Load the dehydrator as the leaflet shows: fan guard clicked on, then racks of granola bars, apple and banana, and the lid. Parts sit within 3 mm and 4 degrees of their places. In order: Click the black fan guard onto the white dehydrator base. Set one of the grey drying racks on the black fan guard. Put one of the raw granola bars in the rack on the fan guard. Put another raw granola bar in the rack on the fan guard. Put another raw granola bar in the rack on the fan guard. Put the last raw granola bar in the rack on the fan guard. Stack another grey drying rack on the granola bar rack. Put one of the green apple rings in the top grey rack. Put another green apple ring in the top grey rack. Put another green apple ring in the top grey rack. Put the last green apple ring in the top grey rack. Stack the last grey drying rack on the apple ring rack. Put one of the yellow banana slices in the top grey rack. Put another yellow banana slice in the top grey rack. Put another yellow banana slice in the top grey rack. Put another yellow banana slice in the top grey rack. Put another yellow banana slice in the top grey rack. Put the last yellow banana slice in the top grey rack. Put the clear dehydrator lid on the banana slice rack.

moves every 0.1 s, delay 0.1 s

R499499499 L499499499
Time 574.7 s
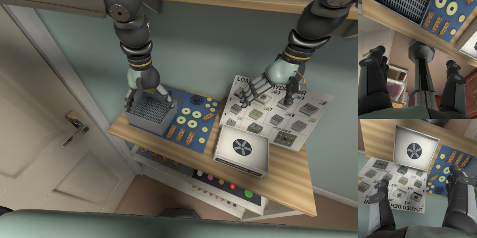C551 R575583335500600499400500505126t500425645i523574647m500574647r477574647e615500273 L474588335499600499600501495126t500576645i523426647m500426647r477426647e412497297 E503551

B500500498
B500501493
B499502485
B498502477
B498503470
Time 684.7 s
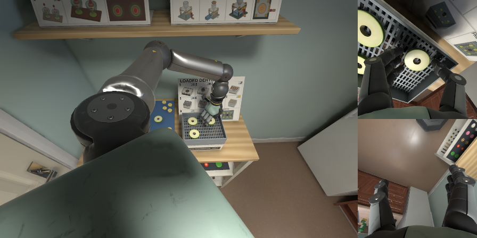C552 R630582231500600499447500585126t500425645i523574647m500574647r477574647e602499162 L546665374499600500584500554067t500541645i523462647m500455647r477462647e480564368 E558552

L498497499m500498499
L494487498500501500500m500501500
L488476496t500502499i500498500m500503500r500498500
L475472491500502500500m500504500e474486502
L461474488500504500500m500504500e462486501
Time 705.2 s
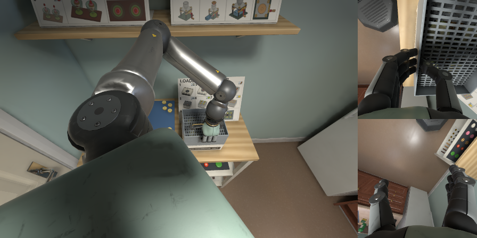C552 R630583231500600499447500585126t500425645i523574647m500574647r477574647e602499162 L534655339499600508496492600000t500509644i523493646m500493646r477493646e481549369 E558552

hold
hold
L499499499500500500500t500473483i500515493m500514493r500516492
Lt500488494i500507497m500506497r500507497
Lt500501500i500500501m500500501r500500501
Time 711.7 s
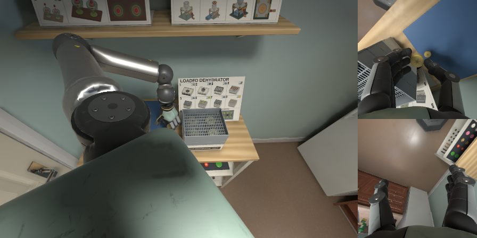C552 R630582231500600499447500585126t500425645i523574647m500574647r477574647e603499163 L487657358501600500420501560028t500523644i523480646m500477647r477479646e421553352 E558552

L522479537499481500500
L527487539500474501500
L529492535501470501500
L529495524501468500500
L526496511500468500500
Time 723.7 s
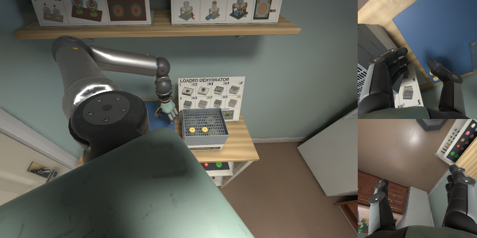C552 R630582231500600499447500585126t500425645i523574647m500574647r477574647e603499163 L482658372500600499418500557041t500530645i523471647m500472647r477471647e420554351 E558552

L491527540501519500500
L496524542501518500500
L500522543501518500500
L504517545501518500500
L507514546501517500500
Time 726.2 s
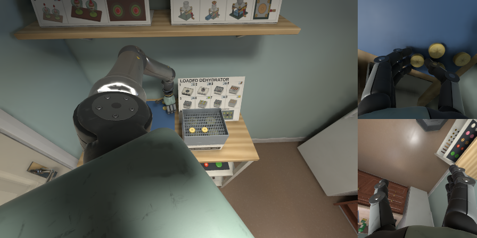C552 R630583231500600499447500585126t500425645i523574647m500574647r477574647e603499162 L482691416500600498462501592028t500524645i523480646m500478647r477480646e458567366 E558552

L493484485
L486482472501499500500
L482484461500498500500
L482485456500498500500
L485486454500497500500
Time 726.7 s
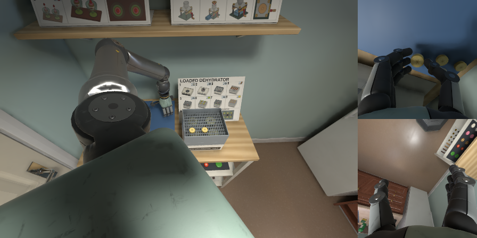C552 R630582231500600499447500585126t500425645i523574647m500574647r477574647e603499162 L476684403500600499460501592027t500523645i523481646m500478647r477480646e443561363 E558552

L490484453500497500500
L495480455500497500500
L502472460499497500500
L508465467499497500500
L513460473500497500500
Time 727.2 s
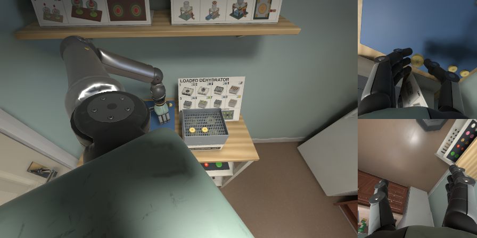C552 R630583231500600499447500585126t500425645i523574647m500574647r477574647e603499163 L474672380500600500455500589027t500523645i523481646m500478647r477480646e423555353 E558552

L518459478500497500500e493501493
L523459482499498500500
L528461486499498500500
L535465489499497501500
L540471493499497501500
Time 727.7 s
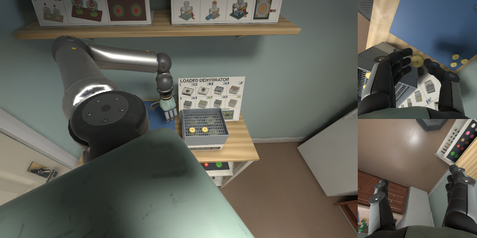C552 R630582231500600499447500585126t500425645i523574647m500574647r477574647e603499163 L486650370500600500451500587027t500523645i523481646m500479647r477480646e420554351 E558552

L545481497499498500500
L547492501500498500500
L548500503500498500500
L543507504500498500500
L527517503
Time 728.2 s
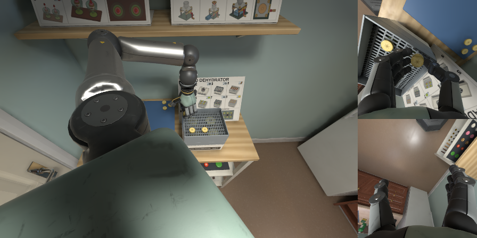C552 R630583231500600499447500585126t500425645i523574647m500574647r477574647e602499163 L511645371499600500447500585027t500523645i523481646m500479647r477480646e440554363 E558552

L511524501
L501523500
L499516499e506501502
L499508499
hold
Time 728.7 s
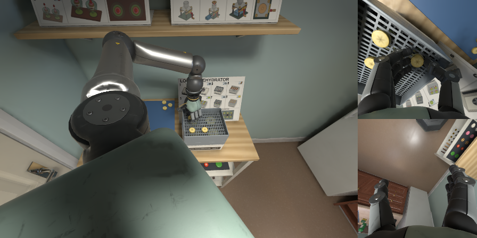C552 R630582231500600499447500585126t500425645i523574647m500574647r477574647e603499162 L516655372499600500446500584027t500523645i523481646m500479647r477480646e450556366 E558552

hold
hold
Lm500502499
L499500498t500499500m500501500
Lt500501500m500499500
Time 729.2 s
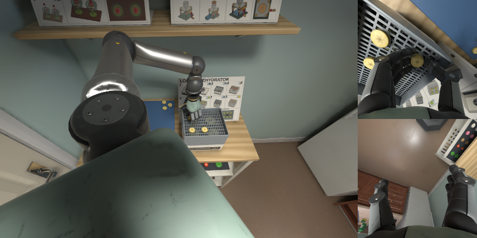C552 R630582231500600499447500585126t500425645i523574647m500574647r477574647e602499162 L516656372500600500446500584027t500523645i523481646m500478647r477480646e449556366 E558552

Li500499500r500499500
Lt500501500i500498500m500499500r500498500
Lt500502500m500499500
Lt500503500i500496500m500497500r500496500
Lt500504500i500496500m500496500r500496500
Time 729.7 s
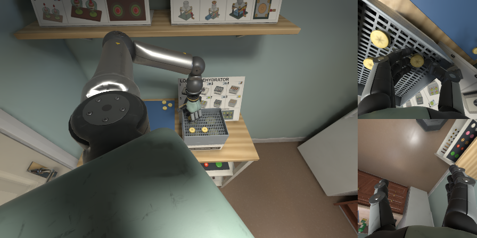C552 R630582231500600499447500585126t500425645i523574647m500574647r477574647e602499162 L516656372500600500446500584031t500525645i523479646m500477647r477479646e450556366 E558552

Li500495500m500496500r500496500
Lr500497501
Li500497501r500497501
L500497499t500501500
L500486499
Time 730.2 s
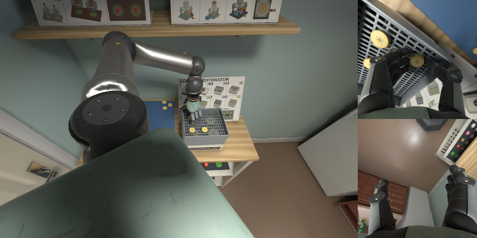C552 R630582231500600499447500585126t500425645i523574647m500574647r477574647e602499162 L516656372499600500446500584038t500528645i523473646m500472647r477473647e450556366 E558552

L497475499t500502500i500498500m500499500r500498500
L484471499t500502500
L469475499500501500500
L457488501
L451502504500502500500
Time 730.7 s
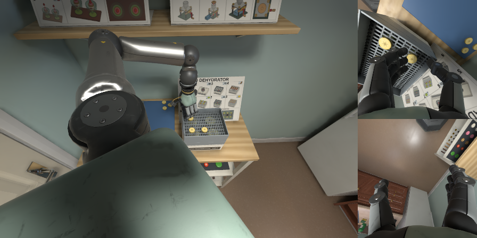C552 R630582231499600499447500585126t500425645i523574647m500574647r477574647e602499162 L507644372500600500447500585041t500530645i523471647m500472647r477471647e440554363 E558552

L450511508500503501500
L452515512500503501500
L455519517500503500500
L460521521500503500500
L466524527501503500500
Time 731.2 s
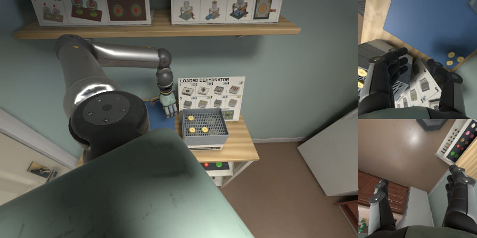C552 R630582231500600499447500585126t500425645i523574647m500574647r477574647e603499163 L482652379500600499452500588041t500530645i523471647m500472647r477471647e422554352 E558552

L473526533501503500500
L482526538500503500500
L491526541500503500500
L501525542501503500500
L507524543
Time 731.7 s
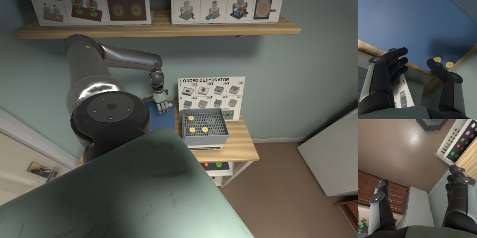C552 R630582231500600499447500585126t500425645i523574647m500574647r477574647e603499163 L471667400500600499457501590041t500530645i523471647m500472647r477471647e426555355 E558552

L512521543501502500500
L515520542501503500500e554514520
L517518538
L518513535502502500500
L514512527
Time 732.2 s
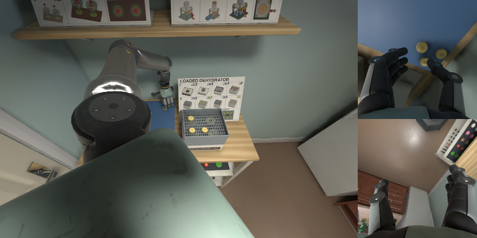C552 R630583231500600499447500585126t500425645i523574647m500574647r477574647e603499162 L478680423500600499461501592041t500530645i523471647m500472647r477471647e452563366 E558552

L511508519
L506503509
L501499502
hold
hold
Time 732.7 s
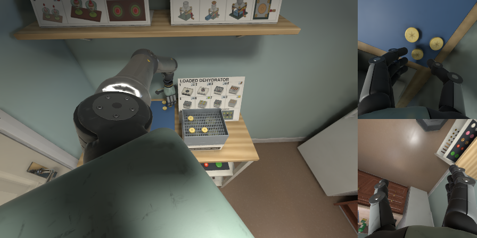C552 R630583231500600499447500585126t500425645i523574647m500574647r477574647e602499162 L482683431500600500461500592041t500530645i523471647m500472647r477471647e468571367 E558552

hold
L500499498
L501502497
L501506495499501500500
L500510495
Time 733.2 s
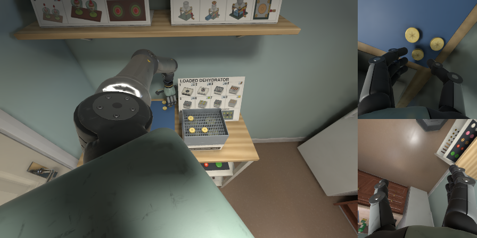C552 R630583231500600499447500585126t500425645i523574647m500574647r477574647e603499162 L482684430500600499461500592041t500530645i523471647m500472647r477471647e468571367 E558552

L500512497
L500512498
L500510498
L499506498t500497500i500504500m500505500r500504500
L499502498t500493500i500507500m500508500r500507500
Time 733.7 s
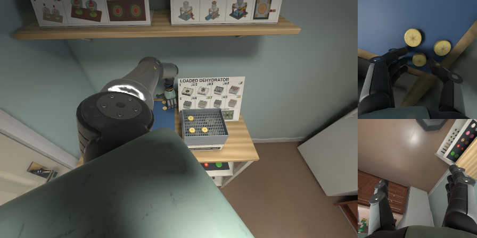C552 R630583231500600499447500585126t500425645i523574647m500574647r477574647e602499162 L483691430500600499462501593041t500530645i523471647m500472647r477471647e473577365 E558552

Lt500490500i500510500m500506500r500510500
Lt500495500i500505500m500507499r500505500
Lt500495500i500505500m500507499r500506500
Lt500499500i500500499m500504499r500501500
Lt500495498i500501499m500505498r500501499
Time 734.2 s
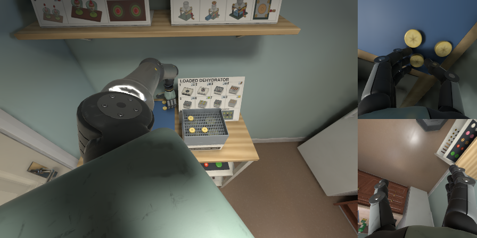C552 R630583231500600499447500585126t500425645i523574647m500574647r477574647e603499162 L483691430500600499462501593029t500523645i523480647m500477647r477481647e473578365 E558552

L499493498t500496498
L498481495t500495499i500502500m500505499r500501500
L494474485500498500500t500498499i500501500
L489472472500497500500t500498500
L487472463500497500500
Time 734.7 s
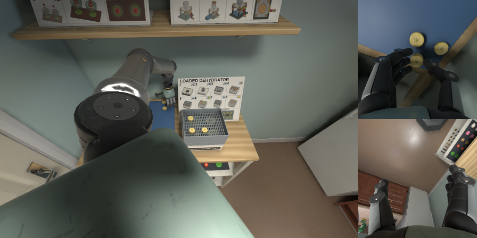C552 R630583231499600499447500585126t500425645i523574647m500574647r477574647e602499162 L481684425499600499460501592027t500522644i523482646m500477647r477482646e464570366 E558552

L487473458500496500500
L489475454499495499500
L491476453499495499500
L493476454499494500500
L497475453499493500500
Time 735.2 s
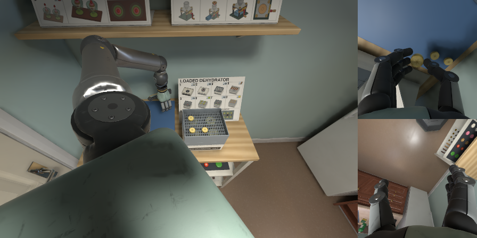C552 R630583231500600499447500585126t500425645i523574647m500574647r477574647e603499162 L475670402500600500453500588026t500522645i523482646m500478647r477482647e434557360 E558552

L501475453499493500500
L506474455500493500500
L514473458500492500500
L522474461499491500500
L531475466499491500500
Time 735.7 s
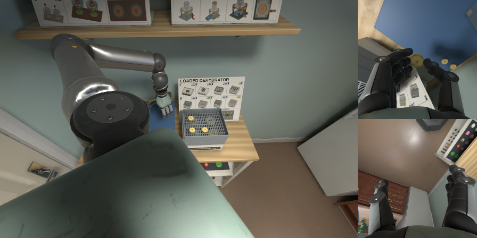C552 R630583231500600499447500585126t500425645i523574647m500574647r477574647e603499163 L479656379500600501440499580026t500522645i523482646m500478647r477482647e420553351 E558552

L539478474499492500500
L545481482499492500500
L549485488499492500500
L550490494499493500500
L551494499500493500500
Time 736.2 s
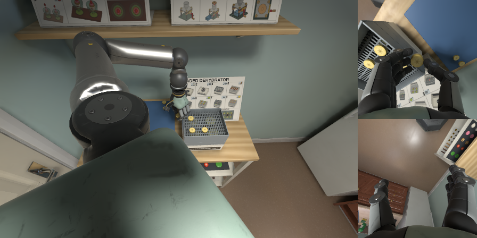C552 R630583231500600499447500585126t500425645i523574647m500574647r477574647e603499163 L499646369500600500429500571026t500522645i523482646m500478647r477482647e431554358 E558552

Re500500501 L550498502500494500500e552501519
L550504505500494500500
L544510507500495500500
L533517505500497500500
L522520504
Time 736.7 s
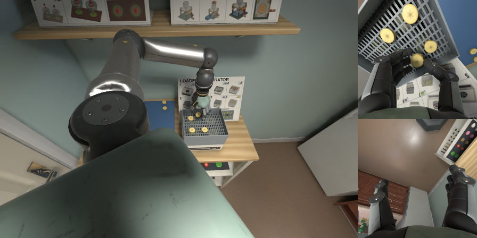C552 R630583231500600499447500585126t500425645i523574647m500574647r477574647e602499162 L528648372499600499421500562026t500522645i523482646m500478647r477482647e457556368 E558552

L511518502
L503514501501500499500
L500506500
hold
hold
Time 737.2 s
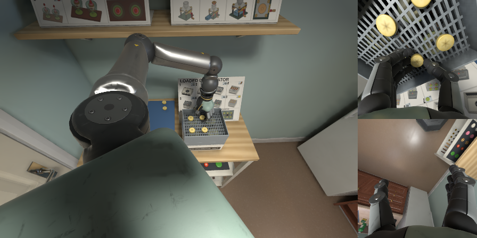C552 R630582231500600499447500585126t500425645i523574647m500574647r477574647e602499162 L533656373499600500421499561026t500522645i523482646m500478647r477482647e465559368 E558552

hold
L500500498m500502500
L500501498t500499500m500501500
Lt500501500i500499500m500499500r500499500
L499500499
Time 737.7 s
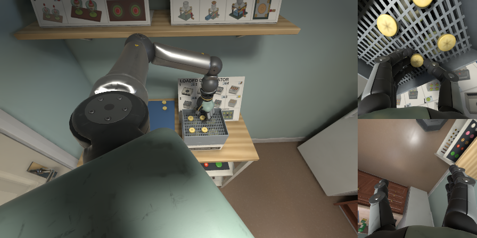C552 R630583231500600499447500585126t500425645i523574647m500574647r477574647e602499162 L533656373499600500421500561027t500522645i523482646m500478647r477482647e465559369 E558552

Lt500502500i500498500m500499500r500498500
Li500498500m500498500r500498500
Lt500505500i500495500m500495500r500495500
Lt500507500i500493500m500492500r500492500
Lt500508500m500492500
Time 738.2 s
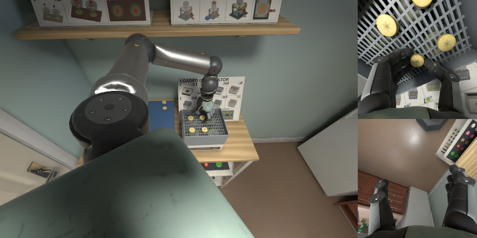C552 R630583231500600499447500585126t500425645i523574647m500574647r477574647e602499162 L533656373499600500421500561032t500525645i523478646m500476647r477478647e465559369 E558552

Lt500507500i500496501
Lm500496500
L499497499t500501500
L499486499m500499500
L496474498500499500500t500498500i500498500m500502500r500498500e497487501
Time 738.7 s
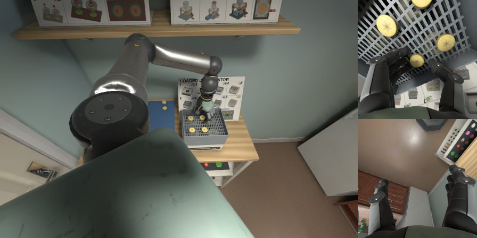C552 R630583231500600499447500585126t500425645i523574647m500574647r477574647e602499162 L533655373499600500421499561046t500532645i523473647m500469646r477473647e465559368 E558552

L480472495e481485499
L462477492500499500500
L450484491500498500500
L446491493500498500500
L445497496500498500500
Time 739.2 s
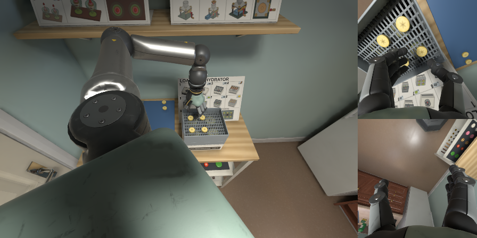C552 R630582231500600499447500585126t500425645i523574647m500574647r477574647e602499162 L516643370500600500419500559043t500531645i523471647m500471646r477471647e449554366 E558552

L447499499500498501500
L448502504500498501500
L448506508500498500500
L451513513500497500500
L456520519500497501500
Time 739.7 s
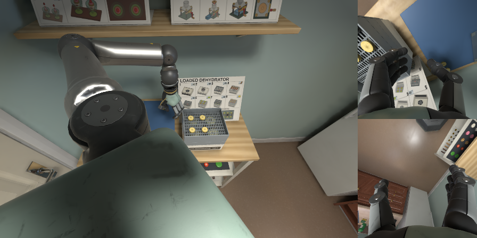C552 R630582231499600499447500585126t500425645i523574647m500574647r477574647e602499163 L487645372500600500417500556043t500531645i523471647m500471646r477471647e423554353 E558552

L463527525500498500500
L469531530500498500500
L475531533501497500500
L481531536
L486530539501498500500
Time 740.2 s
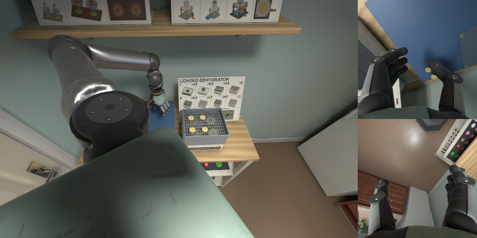C552 R630582231500600499447500585126t500425645i523574647m500574647r477574647e603499163 L470661388500600500414500552043t500531645i523471647m500471646r477471647e418553350 E558552

L491526541501498500500
L495523545501498500500
L499520547501498500500
L503515548501498500500e549512523
L506511549501498500500
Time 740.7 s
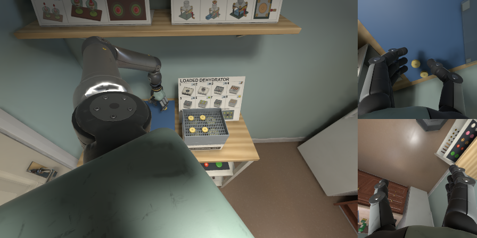C552 R630582231500600499447500585126t500425645i523574647m500574647r477574647e603499162 L466676413500600499412500548043t500531645i523471647m500471646r477471647e435558360 E558552

L509508547501498500500
L507510539
L506509531501499501500e557535501
L505507522e548538494
L504502511
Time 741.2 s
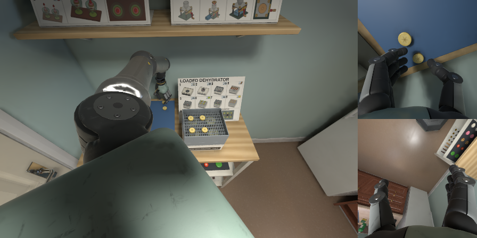C552 R630582231500600499447500585126t500425645i523574647m500574647r477574647e602499162 L470682436499600499411500546043t500531645i523471647m500471646r477471647e466572366 E558552

hold
hold
hold
hold
hold
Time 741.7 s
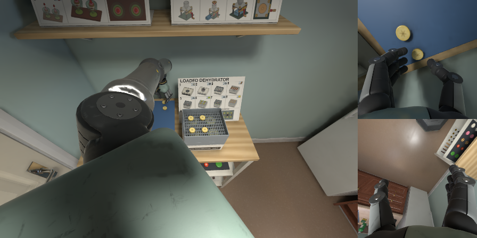C552 R630582231500600499447500585126t500425645i523574647m500574647r477574647e603499162 L471683438499600499411499546042t500531645i523471647m500471646r477471647e473578365 E558552

hold
L500498497
L500498497
hold
hold
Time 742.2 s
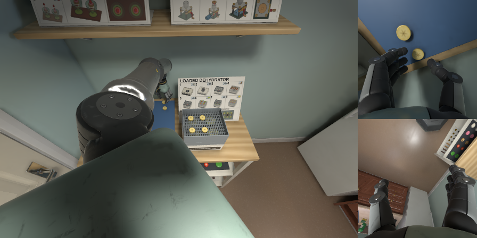C552 R630582231500600499447500585126t500425645i523574647m500574647r477574647e602499162 L471683438499600500411499546042t500531645i523471647m500471646r477471647e473578365 E558552

hold
L499509498500500499500
L499518498500500498500
L499517497
L499511498t500498500i500502500m500502500r500502500
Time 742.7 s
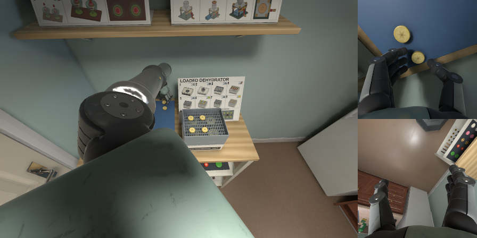C552 R630582231500600499447500585126t500425645i523574647m500574647r477574647e602499162 L470688438501600499411501546042t500531645i523471647m500471646r477471647e475584363 E558552

L500506498t500495500i500506500m500505500r500505500
Lt500491500i500509500m500508500r500508500
Lt500489500i500507500m500510500r500510500
Lt500495500i500506500m500505500r500505500
L500499497t500500499i500505500m500499500r500505500
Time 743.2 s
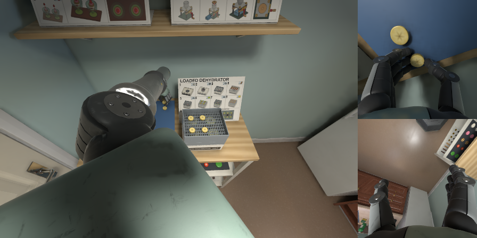C552 R630582231500600499447500585126t500425645i523574647m500574647r477574647e602499162 L470691438501600499411501546028t500523645i523479647m500478647r477480647e475589361 E558552

L500499497t500497498i500501499m500502499r500500499
Lt500494498i500501499m500504499r500501499
L499497498e499496502
L497488495t500496499
L496480489r500499500
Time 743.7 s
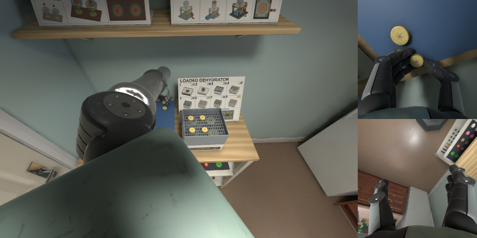C552 R630582231500600499447500585126t500425645i523574647m500574647r477574647e602499162 L470690438501600499411501546027t500521644i523482646m500477647r477482646e475588361 E558552

L496482477500502500500t500498500m500505499
L496486468499505501500e452466503
L496488465499507500500e453478497
L496488459499509500500e451479491
L497487453500511500500
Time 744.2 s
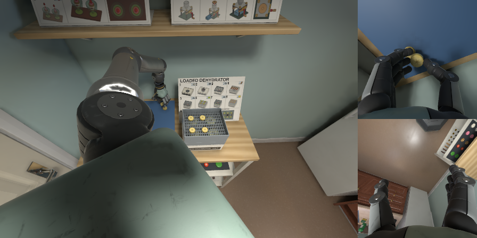C552 R630582231500600499447500585126t500425645i523574647m500574647r477574647e603499162 L469683424500600499415501553026t500522645i523482646m500478647r477481646e453568365 E558552

L500486451500512500500
L502485449499512500500
L504482450499513500500
L506479451499514500500
L509476454499514500500
